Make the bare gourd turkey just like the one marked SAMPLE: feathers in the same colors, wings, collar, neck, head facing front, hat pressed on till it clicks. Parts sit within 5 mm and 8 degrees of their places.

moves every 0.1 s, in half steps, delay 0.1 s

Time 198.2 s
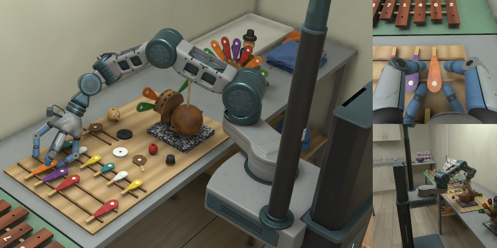C535 R411774586458574448478548585054t500464657i537500657m500537657r464500657e495689615

Rt500505500i495500500r504500500
Rt500505500i495500500m500497501r504500500
Rt500505500i495500500m500497501r504500500
Rt500505500i495500500m500501500r499500500
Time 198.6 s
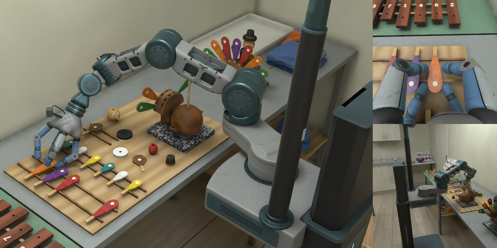C535 R411774585458574447478548585045t500470657i531500657m500534658r467500657e495689615

Rt500505500i495500500m500502500
Rt500505500i495500500
Rt500505500i495500500
Rt500505500i495500500
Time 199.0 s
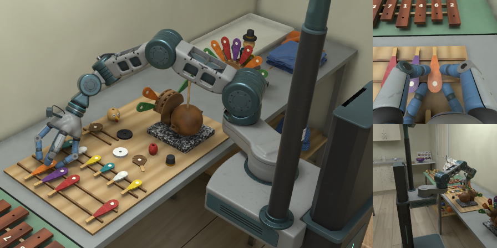C535 R411774585458574447478548585039t500476657i525500657m500535657r465500657e495689615

Rt500505500i495500500
Rt500505500i495500500
Rt500505500i495500500
Rt500505500i495500500
